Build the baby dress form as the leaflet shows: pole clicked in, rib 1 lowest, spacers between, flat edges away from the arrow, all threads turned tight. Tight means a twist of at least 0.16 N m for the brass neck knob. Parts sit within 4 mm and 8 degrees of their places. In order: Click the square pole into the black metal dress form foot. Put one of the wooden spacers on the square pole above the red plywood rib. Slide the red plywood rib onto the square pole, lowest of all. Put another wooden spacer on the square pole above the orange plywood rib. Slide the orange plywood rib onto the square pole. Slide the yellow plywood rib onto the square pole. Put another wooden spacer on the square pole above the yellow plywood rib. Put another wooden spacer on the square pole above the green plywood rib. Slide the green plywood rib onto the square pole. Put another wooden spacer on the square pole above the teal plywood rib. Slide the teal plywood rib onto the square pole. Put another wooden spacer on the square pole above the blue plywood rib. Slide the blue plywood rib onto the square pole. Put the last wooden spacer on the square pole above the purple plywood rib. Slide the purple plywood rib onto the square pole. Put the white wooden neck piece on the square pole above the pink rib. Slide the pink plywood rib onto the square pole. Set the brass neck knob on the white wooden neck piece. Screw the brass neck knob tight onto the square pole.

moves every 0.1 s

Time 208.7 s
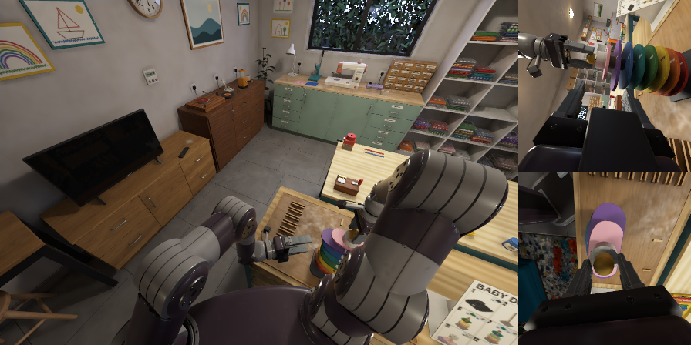C543 R591651328499600500506500600047e563543289 L550661324598500518500600500070e488593307

R499499499500438500500
R499499499500439501500
R499499499501438501500
R499499499501439500500
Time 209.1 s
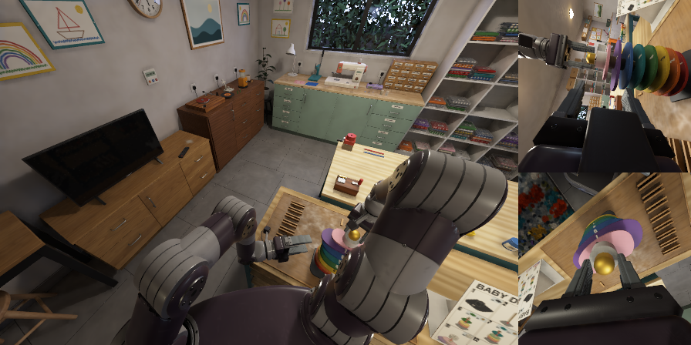C543 R591651328499600500426500567047e563543289 L550661324598500518500600500070e488593307

R499499499501438500500
R499499499500438500500
R499499499500438500500
R499499499500439501500
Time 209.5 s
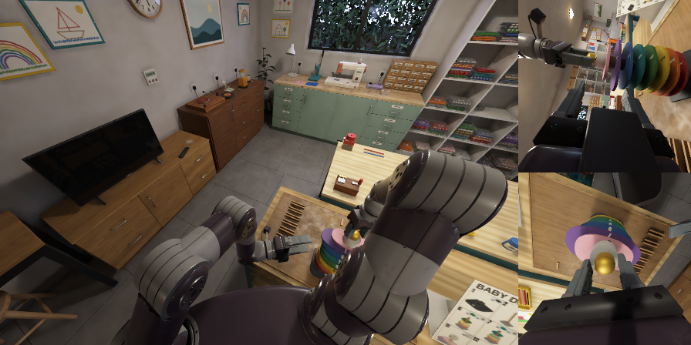C543 R591651328500600500401500484047e562543289 L550661324598500518500600500070e488593307

R499499498500438501500
R499499499501439500500
R499499499501438500500
R499499499501438500500
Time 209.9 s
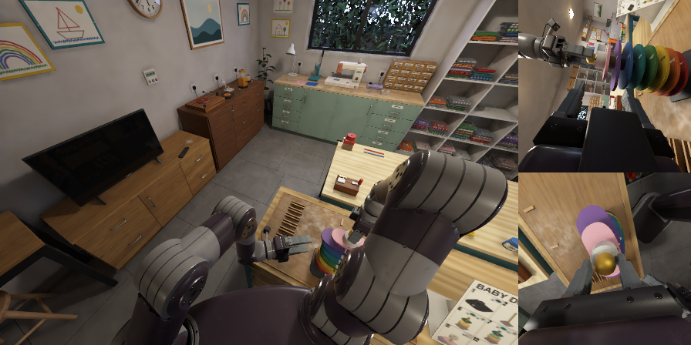C543 R591651328500600500451500413047e562543289 L550661324598500518500600500070e488593307

R499499499500439500500
R499499499500439501500
R499499499500438501500
R500499499501442501500
